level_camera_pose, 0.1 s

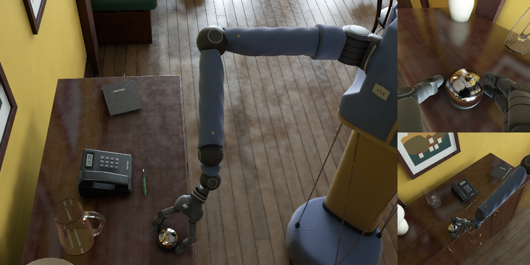R -79 1490 825, -56 63 -54, -75 -10 66, 90, tips 0 -57 177, 15 55 178, -15 55 178. Camera 1515, 2 74 67, 100 -2 0
R480873456444563446425490566090t500500500i500500500m500500500

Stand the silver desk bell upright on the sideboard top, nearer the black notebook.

R480873456444563446425490566083t500503500i500495500m500495500
